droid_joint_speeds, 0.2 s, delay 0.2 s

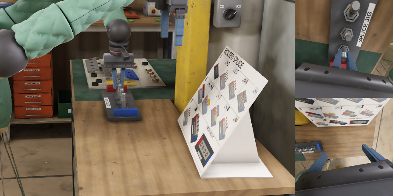R joints 161 73 -134 87 -74 116 -170, 604 -713 332, 0 0 -100, 0 -100 0, 110. L joints 126 3 -110 105 -58 66 -10, 567 -238 58, 0 0 -100, -99 16 0, 15. Torso joints 478. Camera 164 -1978 581, 27 91 -30, 96 -28 3

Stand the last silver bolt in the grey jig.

[0.00, 0.00, 0.00, 0.00, 0.00, 0.00, 0.00, 0.00, 0.00, 0.00, 0.00, 0.00, 0.00, 0.00, 0.00, 0.71, 0.000]
